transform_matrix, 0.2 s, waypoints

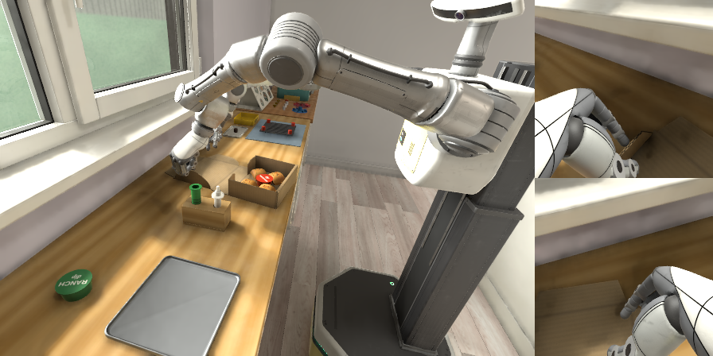R 772 -68 69, -12 61 -79, 68 -53 -51, 23, tips 14 24 134, 17 78 135, 7 47 81, -11 43 71. L 785 106 49, 11 -36 -93, -51 -82 26, 10, tips 15 -32 134, 16 -69 136, 7 -47 80, -11 -43 71. Base. Camera 400 825 468, 15 -86 -48, -98 -21 7
right matrix: 0.723 0.680 -0.118 0.772 0.595 -0.528 0.606 -0.068 0.350 -0.509 -0.786 0.069; gripper: 0.023; thumb: 0.014 0.024 0.134; index: 0.017 0.078 0.135; middle: 0.007 0.047 0.081; ring: -0.011 0.043 0.071
left matrix: 0.856 -0.506 0.106 0.785 -0.441 -0.823 -0.358 0.106 0.268 0.260 -0.928 0.049; gripper: 0.010; thumb: 0.015 -0.032 0.134; index: 0.016 -0.069 0.136; middle: 0.007 -0.047 0.080; ring: -0.011 -0.043 0.071
base: 0.000 0.000 0.000

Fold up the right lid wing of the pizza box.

right matrix: 0.820 0.560 -0.122 0.774 0.498 -0.591 0.635 -0.088 0.283 -0.582 -0.763 0.076; gripper: 0.022; thumb: 0.014 0.023 0.134; middle: 0.007 0.047 0.080; ring: -0.011 0.044 0.071
left matrix: 0.882 -0.427 0.197 0.789 -0.381 -0.894 -0.235 0.105 0.277 0.133 -0.952 0.046; gripper: 0.011; thumb: 0.016 -0.032 0.134
